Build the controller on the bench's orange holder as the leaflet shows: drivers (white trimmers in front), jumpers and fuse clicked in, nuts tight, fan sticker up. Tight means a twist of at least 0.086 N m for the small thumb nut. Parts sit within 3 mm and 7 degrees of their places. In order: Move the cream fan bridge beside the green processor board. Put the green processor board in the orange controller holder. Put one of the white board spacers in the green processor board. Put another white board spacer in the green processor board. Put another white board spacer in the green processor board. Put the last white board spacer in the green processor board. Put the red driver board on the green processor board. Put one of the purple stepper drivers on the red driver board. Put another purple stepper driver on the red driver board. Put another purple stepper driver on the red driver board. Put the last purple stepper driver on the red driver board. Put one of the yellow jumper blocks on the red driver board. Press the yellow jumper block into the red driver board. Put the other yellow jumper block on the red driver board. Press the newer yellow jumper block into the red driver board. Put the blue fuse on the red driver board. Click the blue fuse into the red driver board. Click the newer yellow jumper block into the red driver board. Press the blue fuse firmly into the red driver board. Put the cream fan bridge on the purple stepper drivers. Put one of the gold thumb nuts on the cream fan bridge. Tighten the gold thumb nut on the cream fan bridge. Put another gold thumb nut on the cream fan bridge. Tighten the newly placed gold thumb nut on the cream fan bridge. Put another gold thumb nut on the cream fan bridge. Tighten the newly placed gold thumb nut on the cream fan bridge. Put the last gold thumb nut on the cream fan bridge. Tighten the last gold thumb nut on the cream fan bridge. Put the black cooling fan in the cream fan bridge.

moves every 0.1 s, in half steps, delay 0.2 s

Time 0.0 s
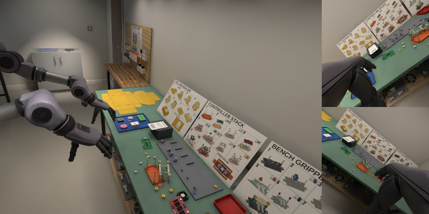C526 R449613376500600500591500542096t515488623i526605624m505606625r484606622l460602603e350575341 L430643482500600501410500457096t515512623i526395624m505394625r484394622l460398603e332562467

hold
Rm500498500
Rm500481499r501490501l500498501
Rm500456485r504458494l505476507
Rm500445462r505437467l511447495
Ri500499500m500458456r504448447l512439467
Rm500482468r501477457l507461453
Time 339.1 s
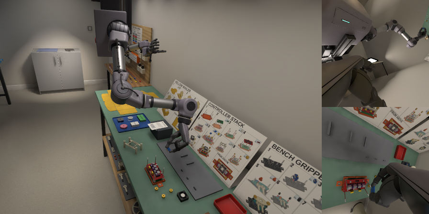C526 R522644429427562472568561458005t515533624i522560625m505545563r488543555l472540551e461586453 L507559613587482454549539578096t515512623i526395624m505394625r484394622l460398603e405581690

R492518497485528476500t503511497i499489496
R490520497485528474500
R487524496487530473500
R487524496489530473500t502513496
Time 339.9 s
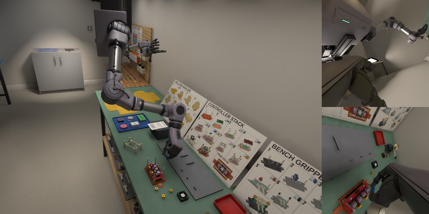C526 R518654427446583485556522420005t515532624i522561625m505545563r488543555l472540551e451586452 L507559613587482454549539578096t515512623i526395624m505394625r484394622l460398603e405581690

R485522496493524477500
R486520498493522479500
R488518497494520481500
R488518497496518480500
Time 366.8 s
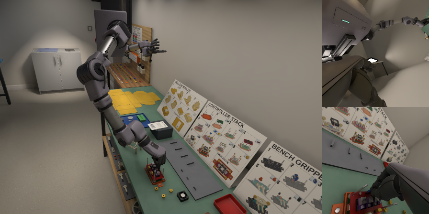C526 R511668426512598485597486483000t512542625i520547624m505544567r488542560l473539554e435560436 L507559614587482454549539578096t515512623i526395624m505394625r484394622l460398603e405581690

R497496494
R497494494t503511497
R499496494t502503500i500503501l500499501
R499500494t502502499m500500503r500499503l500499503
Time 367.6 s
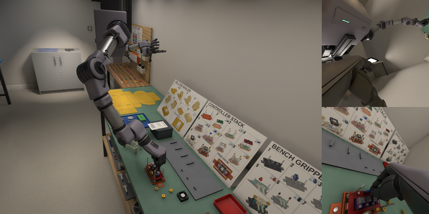C526 R511667425511598484598486482000t514541625i521550626m505543571r489541563l473538557e436558435 L507559614587482454549539578096t515512623i526395624m505394625r484394622l460398603e405580690

R499506494i499488495m500500497r500500497l500500498
R497506492t502512497i499490496
R497506494m500500497r500500497l500500498
Rt503504499i500498499r500501499
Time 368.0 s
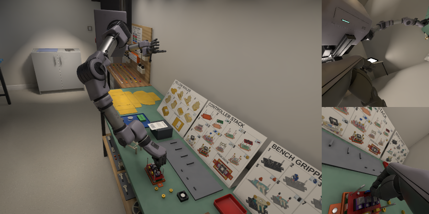C526 R511668424511598484597486482000t513542625i521549625m505543570r489540562l473538557e436559436 L507559614587482454549539578096t515512623i526395624m505394625r484394622l460398603e405580690

Rt502500499i500501500m500500501r500500502l500500501
Rm500500504r500500504l500500502
Rt502507497i499492497
R496500500t503514495i499485494m500501498r500501498l500500499
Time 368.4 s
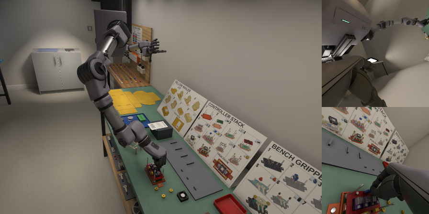C526 R511668424511598484597486483000t513543624i521551626m505543569r489541562l473538556e436559435 L507559613587482454549539578096t515512623i526395624m505394625r484394622l460398603e405581690

R498496500m500500497r500500497l500500498
R498496502m500500497r500500497
R499498504t504512496m500500497r500500497l500500498
R497500504t504511496i499489495m500500497l500501498
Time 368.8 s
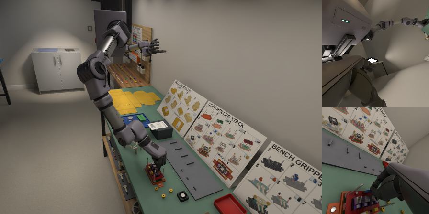C526 R511667424511598484598486482000t512544624i521549625m505544569r489541561l473538556e436558435 L507559613587482454549539578096t515512623i526395624m505394625r484394622l460398603e405581690

R497502504m500500497r500501497l500501498
R499504504m500500497l500501498
R500506504t503504499i499496499m500500497r500501497l500501498
R498508502t503505499i500494498m500501500r500501500l500501499
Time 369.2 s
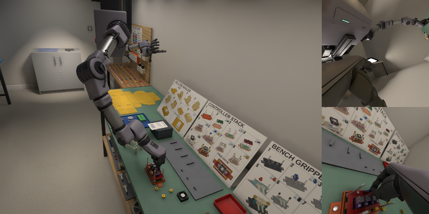C526 R510667425511598484598486483000t512544624i521549625m505544565r488541558l473539553e436558435 L507559613587482454549539578096t515512623i526395624m505394625r484394622l460398603e405581690

R496510502m500500502r500500501l500500501
R494512501i499494498m500500503r500499503l500499502
R494514501m500500503
R492514501t502505498l500499501
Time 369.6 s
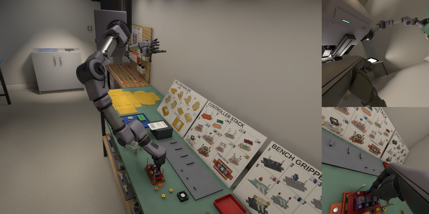C526 R511668425511598484597486483000t512543624i521550625m505544565r488542558l472540553e435559436 L507559613587482454549539578096t515512623i526395624m505394625r484394622l460398603e405580690

Rr500500501l500500501
Rt503510497i499491496
Rt504514495i499487494m500500499r500500499l500501499
Rt504515495i499486493m500500497r500501498l500501498
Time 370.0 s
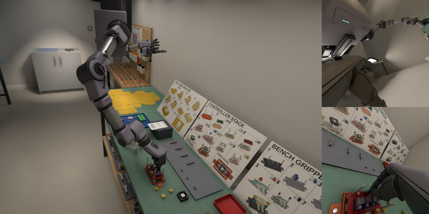C526 R511668425512598484597485483000t512543624i521549625m505544568r488541560l473539554e435560436 L507559613587482454549539578096t515512623i526395624m505394625r484394622l460398603e405581690

Rr500501497
R488514501m500500497l500501498
R486516502t505513496i499485494m500501498r500501498
R486520502
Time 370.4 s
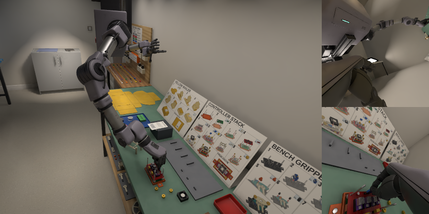C526 R511668425512598484597485483000t511546623i521549625m505544565r488542557l472540553e435560436 L507559613587482454549539578096t515512623i526395624m505394625r484394622l460398603e405581690

R484522504i499485493
R483524506m500500499
hold
R481524508
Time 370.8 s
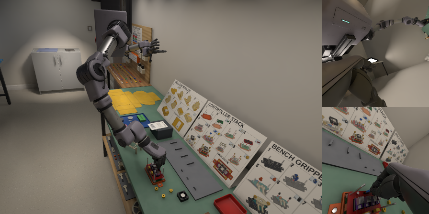C526 R511668424512598484597485483000t511545624i520548625m505545563r488543556l472540551e435560436 L507559613587482454549539578096t515512623i526395624m505394625r484394622l460398603e405581690

hold
R481524508
R481524510
hold
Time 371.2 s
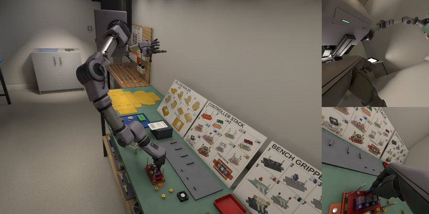C526 R511668424513598484597485483000t511546624i521549625m505545563r488543556l472540551e434560436 L507559613587482454549539578096t515512623i526395624m505394625r484394622l460398603e405581690

hold
hold
hold
hold
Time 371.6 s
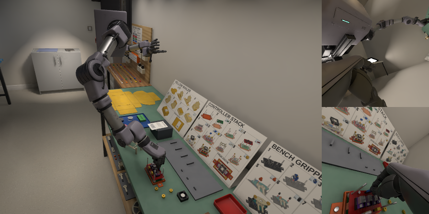C526 R510669425512598484597485483000t511547624i521549625m505545563r488543556l472540551e434561436 L507559613587482454549539578096t515512623i526395624m505394625r484394622l460398603e405581690

R484520504
hold
hold
hold
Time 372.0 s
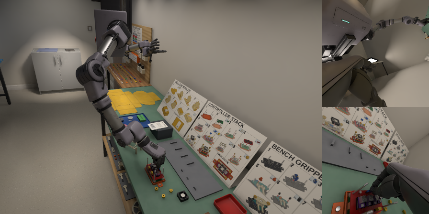C526 R510669425512598484597485483000t511547624i521549625m505545563r488543556l472540551e434561437 L507559613587482454549539578096t515512623i526395624m505394625r484394622l460398603e405581690

hold
hold
hold
R487520506
hold
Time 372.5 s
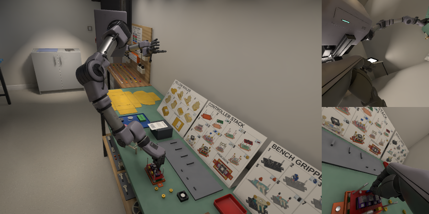C526 R510669425512598484597485483000t511547624i521549625m505545563r488543556l472540551e434561437 L507559613587482454549539578096t515512623i526395624m505394625r484394622l460398603e405581690

R487520506
R489520505
hold
hold
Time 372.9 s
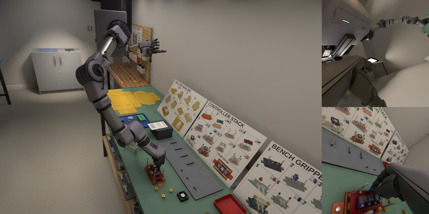C526 R511669425512598484597485483000t511547624i521549625m505545563r488543556l472540551e434561437 L507559613587482454549539578096t515512623i526395624m505394625r484394622l460398603e405581690

hold
hold
hold
hold
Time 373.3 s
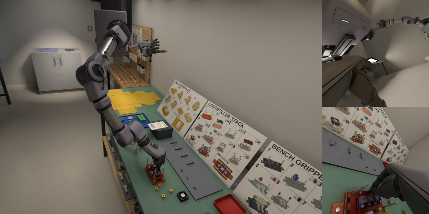C526 R511669425512598484597485483000t511547624i521549625m505545563r488543556l472540551e434561437 L507559613587482454549539578096t515512623i526395624m505394625r484394622l460398603e405581690

hold
hold
R490516503
R492510503
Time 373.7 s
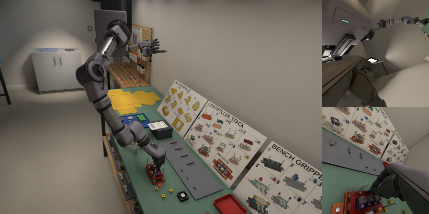C526 R511669425512598484597485483000t511547624i521549625m505545563r488543556l472540551e434561437 L507559613587482454549539578096t515512623i526395624m505394625r484394622l460398603e405581690

R494506501
R496500500
R496496499
R498492498l500500499
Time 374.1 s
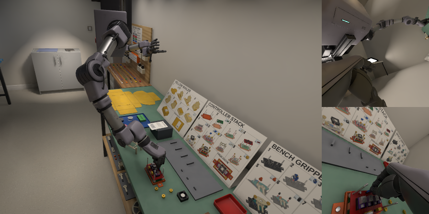C526 R511669425511598484597486483000t511547624i521549625m505545563r488543556l472540551e434561436 L507559613587482454549539578096t515512623i526395624m505394625r484394622l460398603e405581690

R500486498t505501500i500498500m500500501l500499500
R500482498t505499500m500500502r500499502l500499502
R495482495t504497500i500501500m500500503r500498504l500499504
R493484491t503494500i500504500m500498507r500499505l501498505
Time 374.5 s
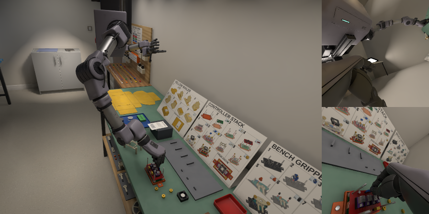C526 R510667425511598484598486482000t511546624i521549625m505545563r488543556l472540551e435558435 L507559613587482454549539578096t515512623i526395624m505394625r484394622l460398603e405580690

R495492493t503493500i501511502m500499507r500499505l501498506
Rt503494500i501509501m500500506r500499506l500499504
Rm500500505l500500503
Rr500499503
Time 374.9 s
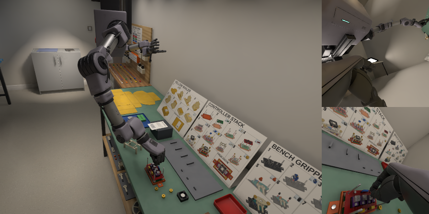C526 R509664424511598484598486483000t513539624i521550625m505544570r488541561l473538556e439552433 L507559613587482454549539578096t515512623i526395624m505394625r484394622l460398603e405580690

hold
R504498498500500498500
R517492494497500494500
R536482485492502487500
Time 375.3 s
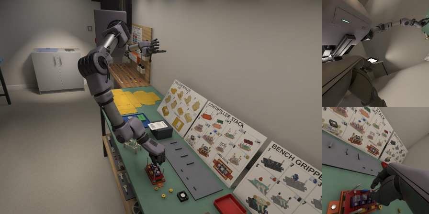C526 R509664424511598484598486483000t515536624i521557626m505544574r489540566l473538559e439552433 L507559613587482454549539578096t515512623i526395624m505394625r484394622l460398603e405580690

R562468476487506477500
R578456466484508470500
R586444461483512464500
R576444462483518464500
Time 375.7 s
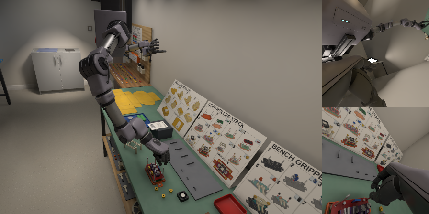C526 R517659420520596478595476482000t515535624i521558626m505544574r489540566l473538559e439554433 L507559613587482454549539578096t515512623i526395624m505394625r484394622l460398603e405581690

R547458470488524471500
R512478482498528482500
R473506497508530497500
R437534514517530508500
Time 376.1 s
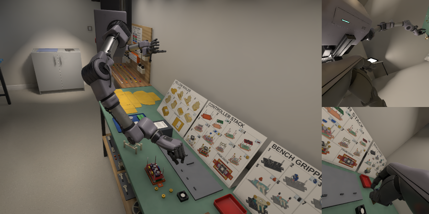C526 R533648412538586465584452474000t515535624i521558626m505544574r489540566l473538559e440560435 L507559613587482454549539578096t515512623i526395624m505394625r484394622l460398603e405581690

R401558532529532521500
R383566545534530528500
R383560549534526530500
R397550547529520527500
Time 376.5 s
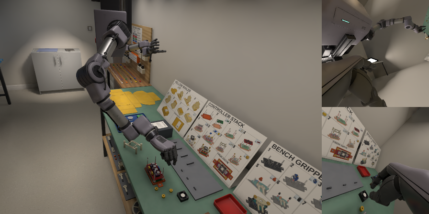C526 R521654415525592469577461450000t515535624i521558626m505544574r489540566l473538559e433562437 L507559614587482454549539578096t515512623i526395624m505394625r484394622l460398603e405581690

R426532535521512520500
R454520522514508512500
R483512508
R496512502
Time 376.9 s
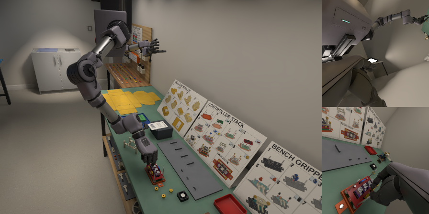C526 R498665425505599486573487433000t515535624i521558626m505544574r489540566l473538559e424561439 L507559614587482454549539578096t515512623i526395624m505394625r484394622l460398603e405581690

R500510500
R500510500
R500510500
R496512502i500501500
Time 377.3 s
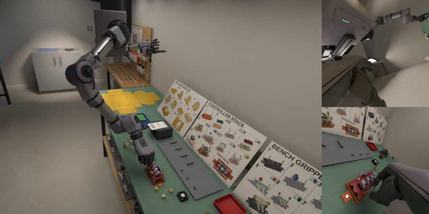C526 R496668426502599489572491431000t515535624i521558626m505544574r489540566l473538559e422563441 L507559614587482454549539578096t515512623i526395624m505394625r484394622l460398603e405581690

R492516503i500502500
R490520503
R491520505i500503501
R489522505
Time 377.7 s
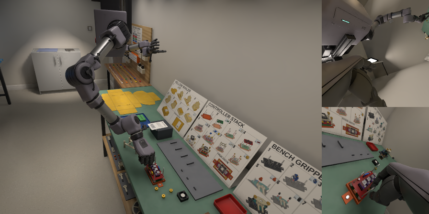C526 R496669426503599489572490432000t515535624i521556625m505544574r489540566l473538559e421565442 L507559613587482454549539578096t515512623i526395624m505394625r484394622l460398603e405581690

R486522504i500504502
hold
R488522501i500504502
R490522503i500505502
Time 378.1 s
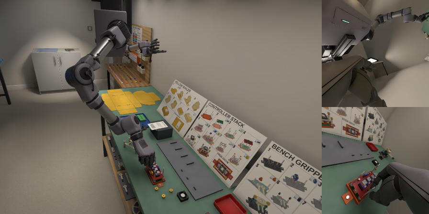C526 R496669426504599488572489432000t515535624i521556624m505544574r489540566l473538559e420566443 L507559613587482454549539578096t515512623i526395624m505394625r484394622l460398603e405581690

R493522505
R491522507i500506503
R487522508i500507503
R485522508
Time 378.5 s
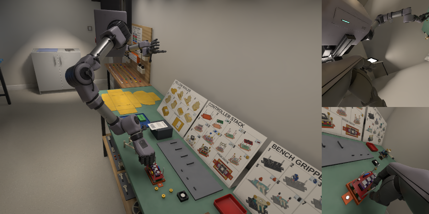C526 R497669426504599488572489432000t515535624i521555624m505544574r489540566l473538559e420566443 L507559613587482454549539578096t515512623i526395624m505394625r484394622l460398603e405581690

R489522505
R492520501i500506502
R496512499
R498504498
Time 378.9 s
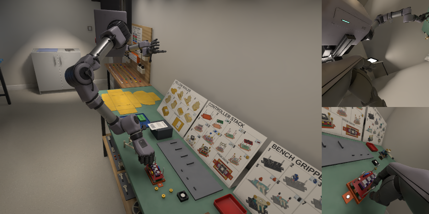C526 R496668427504599488572489432000t515535624i521557626m505544574r489540566l473538559e420566443 L507559613587482454549539578096t515512623i526395624m505394625r484394622l460398603e405581690

R498494496
R499486494
R503476488i500500499
R502478486i500496499
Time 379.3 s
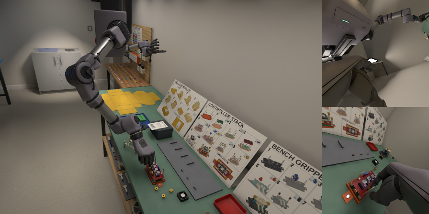C526 R496668426502599489572491432002t515535624i522561627m505544574r489540566l473538559e421563441 L507559614587482454549539578096t515512623i526395624m505394625r484394622l460398603e405581690

R503488492
Ri500497499
hold
hold
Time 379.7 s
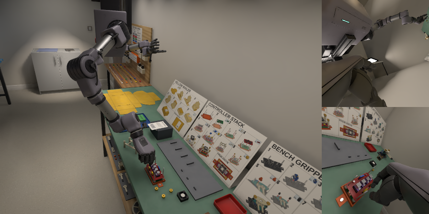C526 R496664424502599489572491431001t515535624i522559626m505544574r489540566l473538559e426556436 L507559613587482454549539578096t515512623i526395624m505394625r484394622l460398603e405580690

R510496501498494502500
R525494503497488506500
R549494508496476513500
R568498514492466517500
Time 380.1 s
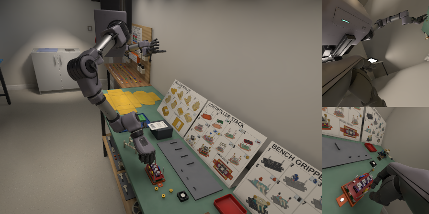C526 R497664424502599489573491433000t515535624i521558625m505544574r489540566l473538559e427556436 L507559613587482454549539578096t515512623i526395624m505394625r484394622l460398603e405580690

R574502515490464517500
R566508514490466515500
R549518508491474511500
R529526505493486505500
